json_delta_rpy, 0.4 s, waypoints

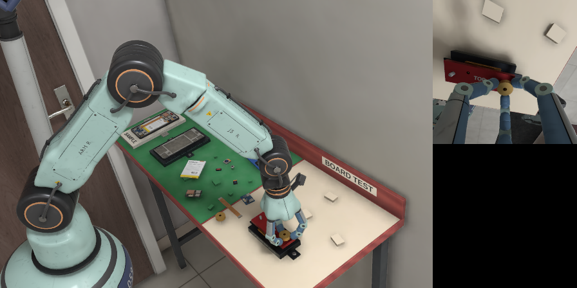R 484 -14 56, 0 0 -100, 23 -97 0, 27, tips 0 -21 146, 19 10 146, -19 11 146. Base. Camera 400 -815 959, -3 81 -59, 98 -9 -18

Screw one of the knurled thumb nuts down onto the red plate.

{"arm": {"position": {"x": -0.1, "y": -0.1, "z": 0.0}, "rotation": {"roll": 0.0, "pitch": 0.0, "yaw": 50.7}, "grip": 0.18, "thumb": {"thumb_x": 0.0, "thumb_y": -0.3, "thumb_z": 0.1}, "index": {"index_x": -1.1, "index_y": -1.1, "index_z": -0.5}, "middle": {"middle_x": -0.1, "middle_y": 0.1, "middle_z": 0.0}}, "base": {"forward": 0.1, "left": 0.0, "turn_left": 0.0}}
